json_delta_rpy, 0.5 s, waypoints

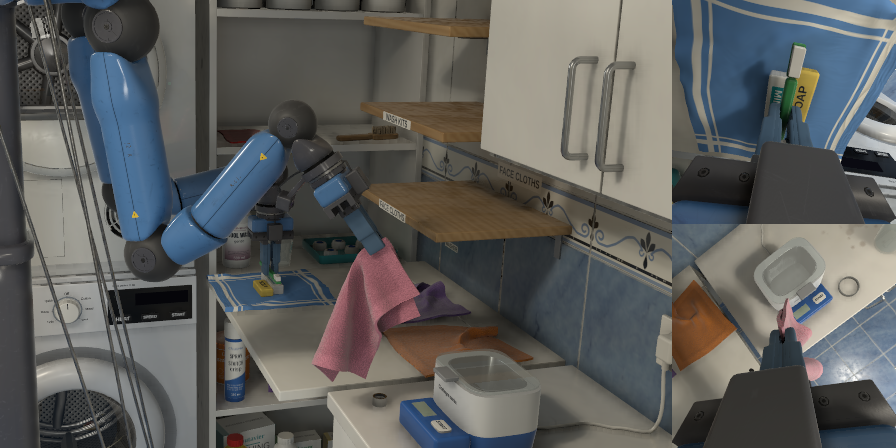R 430 -428 293, 52 -30 -80, -50 -87 0, 4. L 459 222 52, 0 0 -100, -100 2 0, 11. Base. Camera -122 -1687 677, 35 90 -25, 94 -35 3

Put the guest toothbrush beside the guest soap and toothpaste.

{"right": {"position": {"x": -0.3, "y": 0.0, "z": 0.3}, "rotation": {"roll": 0.0, "pitch": 0.0, "yaw": -0.2}, "grip": 0.02}, "left": {"position": {"x": -9.7, "y": -1.7, "z": -8.4}, "rotation": {"roll": -0.2, "pitch": 0.3, "yaw": 0.0}, "grip": 0.09}, "base": {"forward": 0.1, "left": 0.0, "turn_left": 0.0}}
